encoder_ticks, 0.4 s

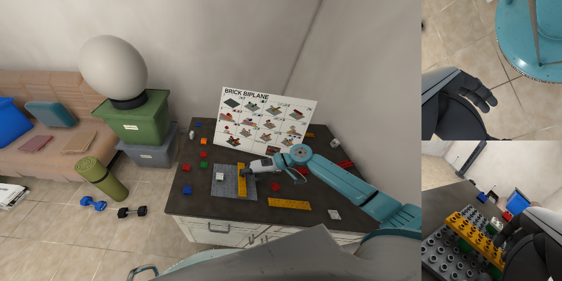R joints 0 51 -14 102 98 -59 -69, 353 -252 945, 6 28 -96, 32 91 28, 29, tips 16 17 107, 15 78 112, 6 44 74. L joints -17 6 -7 29 0 -16 7, -76 280 557, -69 6 -72, -73 -3 69, 52, tips 15 -13 124, 21 -80 125, 4 -80 125. Torso joints 443. Base. Head -14 47. Camera 107 -19 1500, 66 -17 -73, -25 -97 0
2044,2628,1893,3210,3164,1379,1260,29,16,17,107,15,78,112,6,44,74,1860,2112,1971,2376,2050,1864,2126,52,15,-13,124,21,-80,125,4,-80,125,443,0,0,2048,1885,2581

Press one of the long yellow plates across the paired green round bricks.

2058,2618,1880,3207,3150,1381,1270,28,16,17,107,16,77,108,6,44,74,1861,2112,1971,2374,2050,1866,2126,52,15,-13,124,21,-80,125,4,-81,125,443,0,0,2048,1885,2581
